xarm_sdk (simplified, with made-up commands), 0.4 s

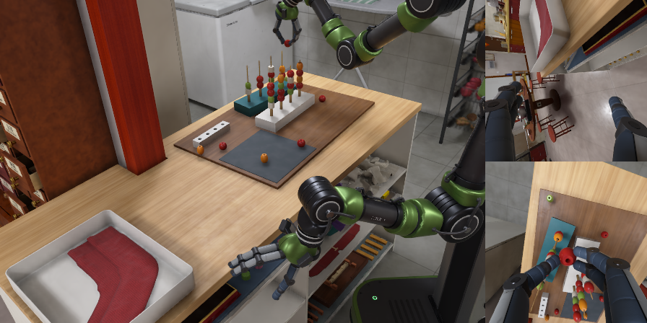R 437 -745 251, 0 0 -100, -94 35 0, 18, tips 0 -17 146, 12 19 147, -12 17 146. L 593 352 103, 78 20 -60, -58 -15 -80, 126, tips 0 75 145, 12 -74 147, -12 -74 147. Base. Camera 581 1011 861, 3 -83 -56, -100 0 -6
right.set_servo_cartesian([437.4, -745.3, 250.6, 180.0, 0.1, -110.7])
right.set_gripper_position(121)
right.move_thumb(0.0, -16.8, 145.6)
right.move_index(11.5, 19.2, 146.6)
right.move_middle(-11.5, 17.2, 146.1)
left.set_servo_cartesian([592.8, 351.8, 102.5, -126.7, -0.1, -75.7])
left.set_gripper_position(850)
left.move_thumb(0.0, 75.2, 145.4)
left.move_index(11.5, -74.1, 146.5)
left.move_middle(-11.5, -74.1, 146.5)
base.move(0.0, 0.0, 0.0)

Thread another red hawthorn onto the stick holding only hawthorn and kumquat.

right.set_servo_cartesian([444.7, -748.8, 249.4, 180.0, 0.1, -110.7])
right.set_gripper_position(17)
right.move_thumb(0.0, -11.1, 144.1)
right.move_index(11.5, 14.4, 145.3)
right.move_middle(-11.5, 12.5, 145.3)
left.set_servo_cartesian([593.0, 351.7, 102.4, -126.7, -0.2, -75.7])
base.move(-0.1, 0.0, 0.0)
